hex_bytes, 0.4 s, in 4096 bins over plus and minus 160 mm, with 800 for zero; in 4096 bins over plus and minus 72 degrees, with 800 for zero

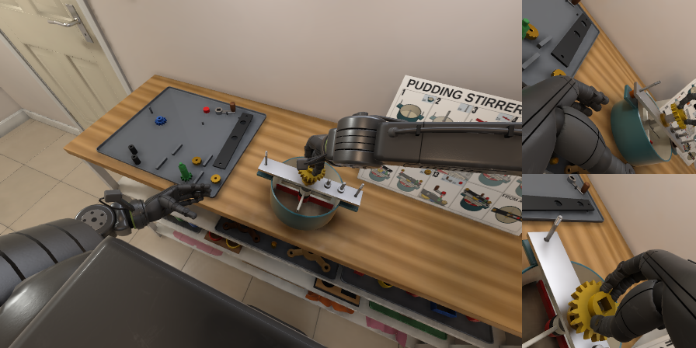R 122 424 328, 1 100 -1, -11 1 99, 23, tips 12 24 105, 20 60 104, 6 60 105, -8 36 47, -18 35 43. L -140 462 261, 99 3 -12, -10 -36 -93, 81, tips 13 10 103, 18 -89 104, 3 -90 105, -11 -90 102, -24 -88 86. Base. Camera 588, 0 81 59, 100 0 0

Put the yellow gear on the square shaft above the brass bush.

806808901800800800E6A800800800800800800800800800800800800800800800800800800800800800000800800800800800800800800800800800800800800800800800800
